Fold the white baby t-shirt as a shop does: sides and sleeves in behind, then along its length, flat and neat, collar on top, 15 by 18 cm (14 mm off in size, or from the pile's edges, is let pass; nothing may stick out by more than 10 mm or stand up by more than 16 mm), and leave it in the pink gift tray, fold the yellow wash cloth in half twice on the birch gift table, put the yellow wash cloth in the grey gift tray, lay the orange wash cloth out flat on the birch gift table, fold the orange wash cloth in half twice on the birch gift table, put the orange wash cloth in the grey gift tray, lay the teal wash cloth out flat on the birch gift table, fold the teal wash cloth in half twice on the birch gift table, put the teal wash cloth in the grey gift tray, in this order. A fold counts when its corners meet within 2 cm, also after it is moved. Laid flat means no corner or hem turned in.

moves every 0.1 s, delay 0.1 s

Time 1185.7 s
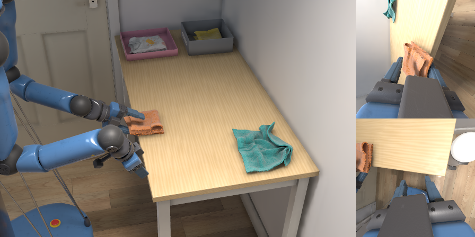C537 R469759529529587540548523415050e375727507 L464766598585550517451587490064e342725620

L500499500500500500497
hold
L500500500500500500497
hold
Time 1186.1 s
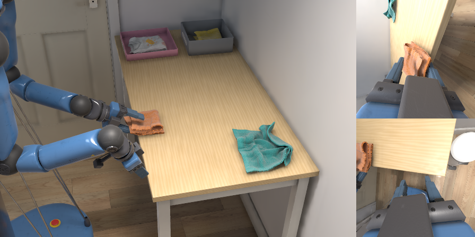C537 R469759529529587540548523415050e375727507 L464766598585550517451587490061e342725620

L500500500500500500497
hold
L500500500500500500497
hold
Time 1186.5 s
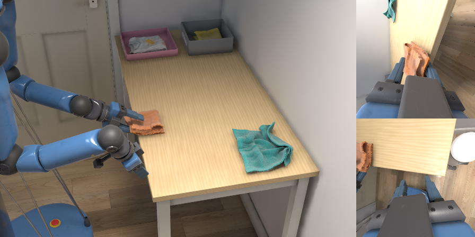C537 R469759529529587540548523415050e375727507 L464766598585550517451586490055e342725620

L500499500500500500497
hold
L500500500500500500497
hold
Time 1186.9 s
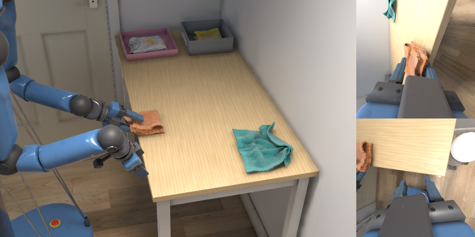C537 R469759529529587540548523415050e375727507 L464766598585550517451586490049e342725620

L500500500500500500497
hold
L500500500500500500497
hold
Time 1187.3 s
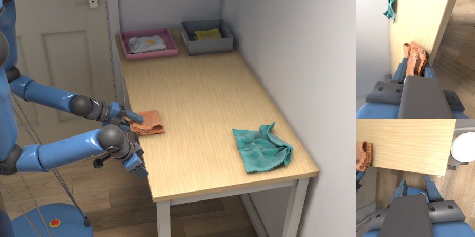C537 R469759529529587540548523415050e375727507 L464766598585550517451586490043e342725620

L500499500500500500497
hold
L500500500500500500497
hold
